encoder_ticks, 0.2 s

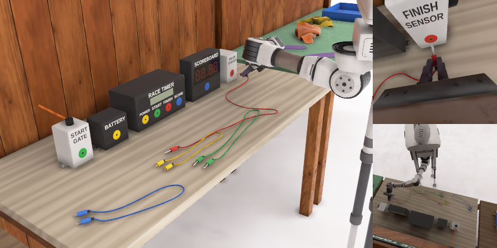R joints 22 96 105 83 127 73 -92, 652 -578 54, 63 -28 -73, -40 -92 1, 13. Torso joints 586. Base. Camera 400 1401 781, 24 -86 -45, -97 -25 -4
2297,3143,3238,2996,3492,2876,996,13,586,0,0,2048

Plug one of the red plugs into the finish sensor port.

2302,3135,3239,2960,3491,2853,1025,0,586,0,0,2048
